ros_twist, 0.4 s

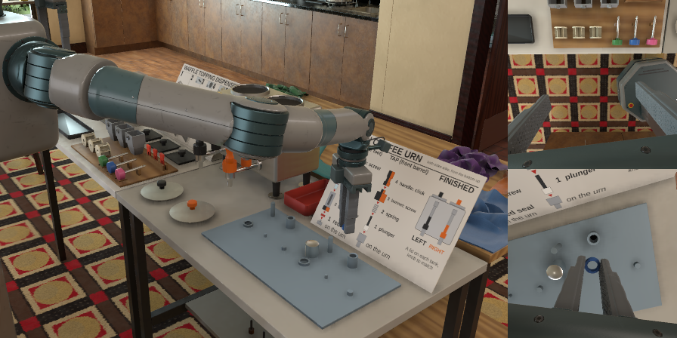R 575 -615 130, 1 0 -100, -53 -85 0, 22. L 420 471 432, 0 0 -100, 0 -100 0, 128. Base. Camera -402 -1267 790, 65 64 -41, 71 -71 1

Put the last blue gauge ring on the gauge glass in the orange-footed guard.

right_twist: {linear: {x: 0.051, y: 0.213, z: 0.088}, angular: {x: 0.00, y: 0.02, z: 0.18}}
right_gripper: {position: 0.001}
left_twist: {linear: {x: 0.000, y: 0.001, z: 0.000}, angular: {x: 0.00, y: 0.00, z: 0.00}}
left_gripper: {position: 0.128}
cmd_vel: {linear: {x: 0.000, y: 0.000}, angular: {z: 0.000}}
